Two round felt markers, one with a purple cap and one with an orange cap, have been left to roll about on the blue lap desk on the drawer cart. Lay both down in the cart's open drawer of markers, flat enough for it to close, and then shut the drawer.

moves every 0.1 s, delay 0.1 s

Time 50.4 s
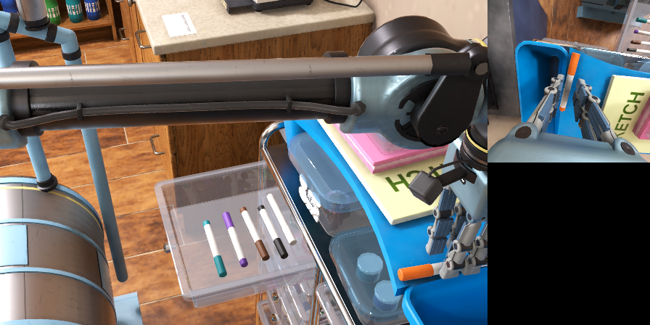C542 R562645365500600500480500598026

R500506501
hold
hold
hold
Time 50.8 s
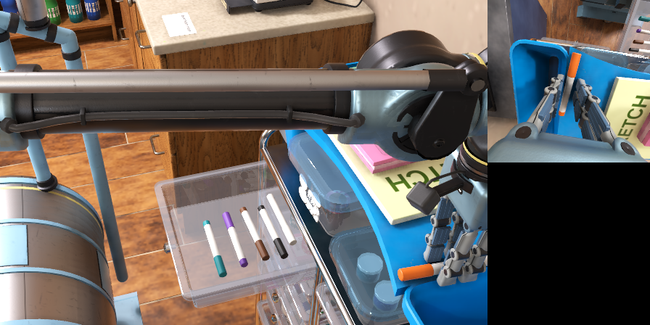C542 R562647365500600500480500598026

R500499501500500500482
hold
hold
hold
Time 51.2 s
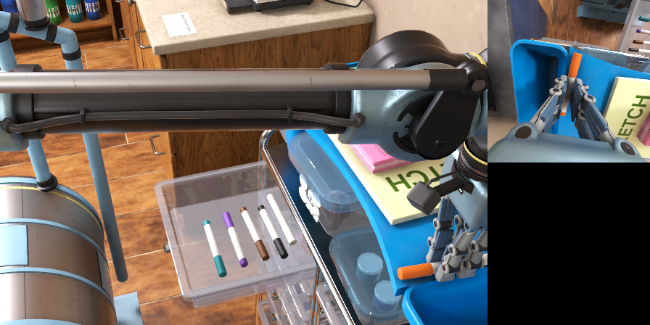C542 R562646365500600500480500598014

hold
R499500501500500500494
R498492501
R497478502
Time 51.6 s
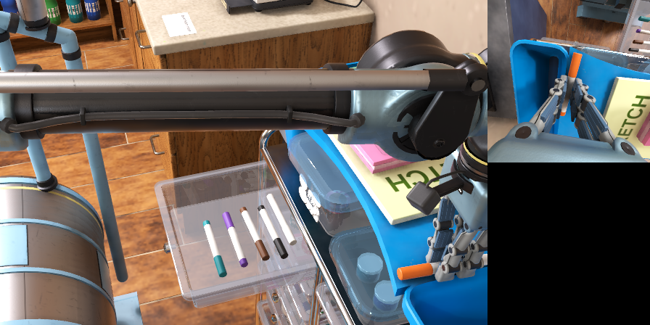C542 R562645365500600500480500598014

R487470503499503500500
R471471504499509500500
R456480505500513500500
R448491506500516500500
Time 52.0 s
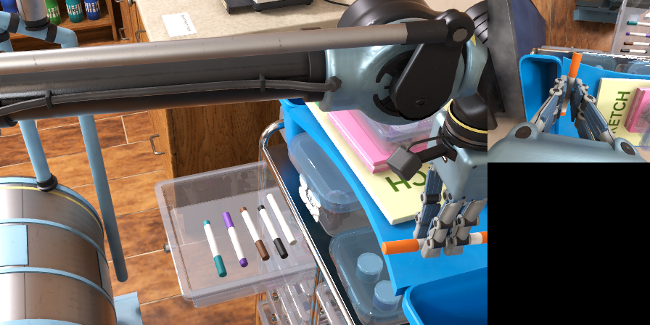C542 R551634366500600500491500600014

R444499506500517500500
R444501506500517500500
R444502507500516501500
R445503510500516501500
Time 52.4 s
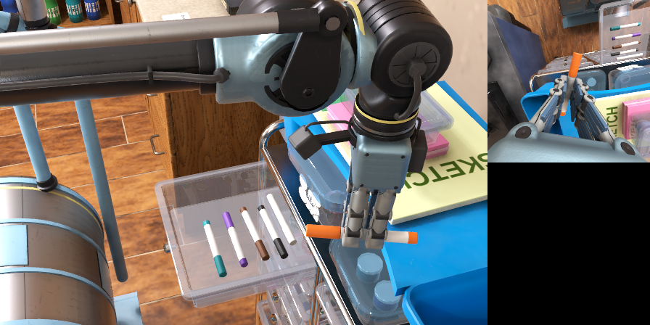C542 R527635368501600500516500599014

R446506514500517501500
R448511518500517501500
R452516523500517501500
R456520528500517501500
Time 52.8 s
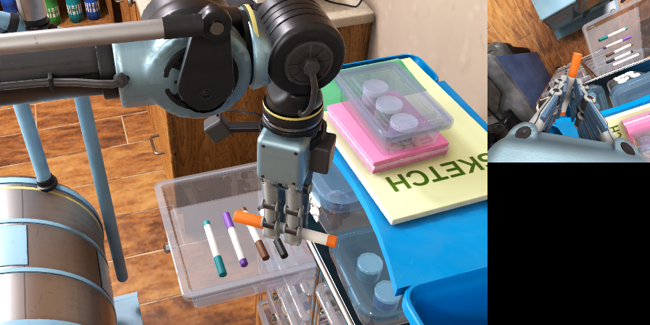C542 R505639375501600499541500591014

R462524533501516501500
R468528537501516501500
R474531540501517501500
R479532542501517501500
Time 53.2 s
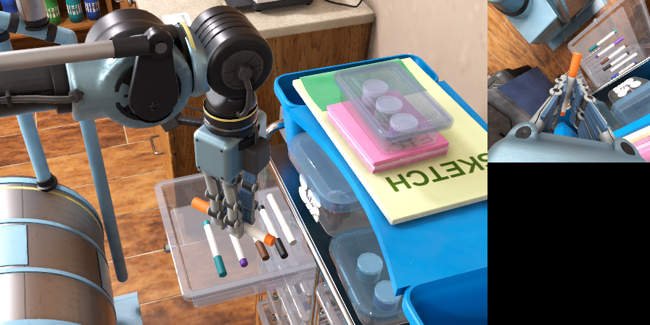C542 R490651390501600499562501578014

R482533543501517501500
R484533543501517500500
R484534543501516500500
R484535542501516501500
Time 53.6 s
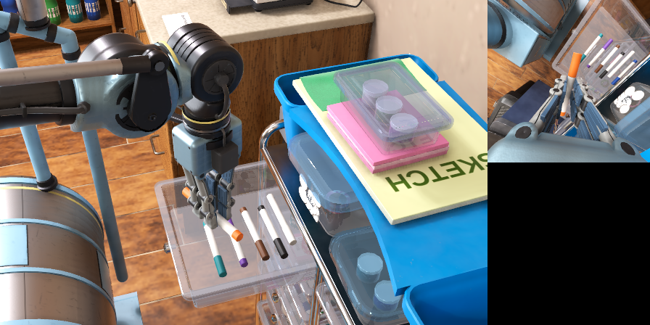C542 R483666407501600499579500561014

R486537540501517501500
R487540538501517500500
R489542534501516500500
R491542529501515501500
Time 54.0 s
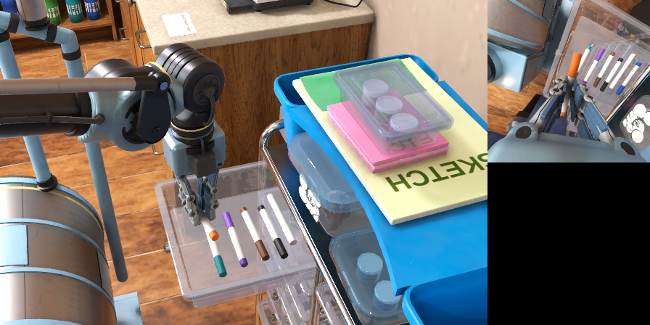C542 R477683423501600499592500539014

R494536523501512501500
R496526516501507500500
R498516509
R499507505
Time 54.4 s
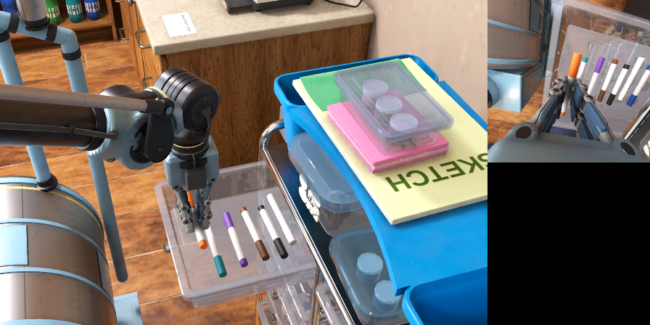C542 R474695429500600500596500528014

R500502502
hold
hold
hold
R500515502
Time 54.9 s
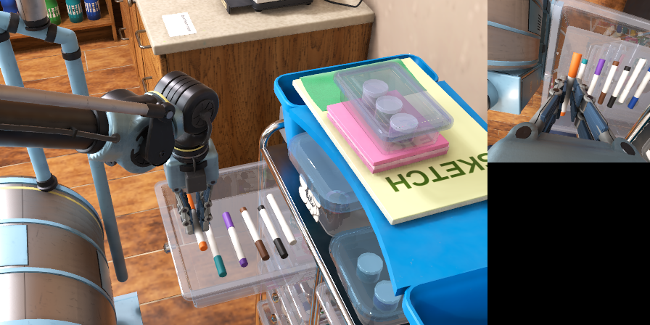C542 R474696430500600500596500528014

R500530502
R501535502
R500531501
R500524501
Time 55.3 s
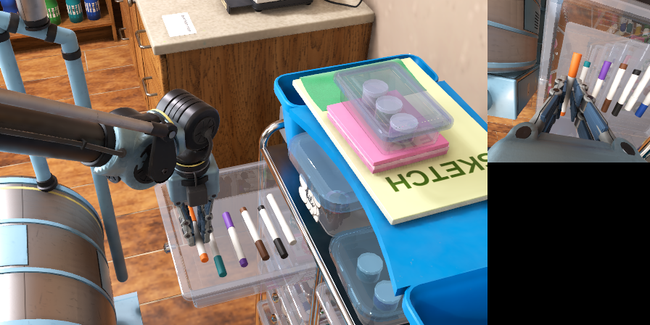C542 R475708430500600500596500528014

R499516500
R500507500
hold
R500501501
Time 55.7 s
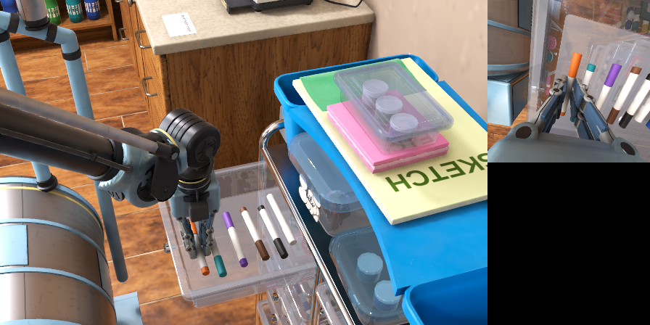C542 R475713430500600500596500528014

hold
R499501501500500500510
R499501501500500500505
hold
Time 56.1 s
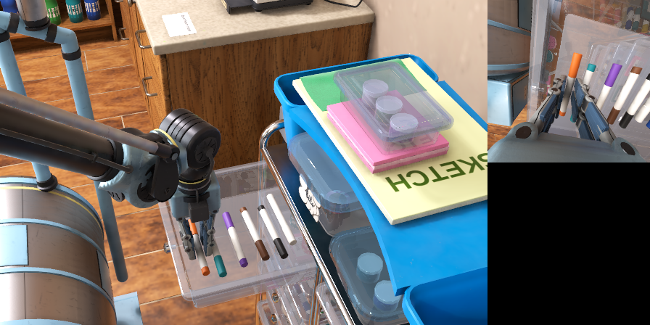C542 R475714430500600500596500528022

hold
R500497501
R500486501
R500472501
